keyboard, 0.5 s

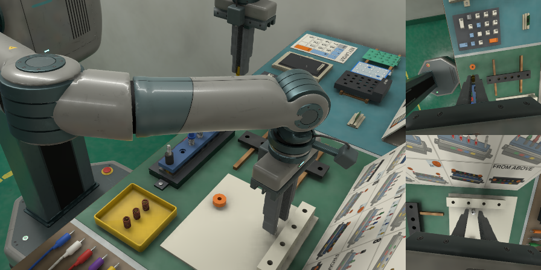R 133 574 464, 0 100 0, -66 0 -75, 29. L 89 473 832, 0 100 0, 80 0 -59, 10. Base. Camera 622, 0 63 77, 100 0 0

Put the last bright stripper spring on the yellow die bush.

R> a1 f19 w1 L> x10
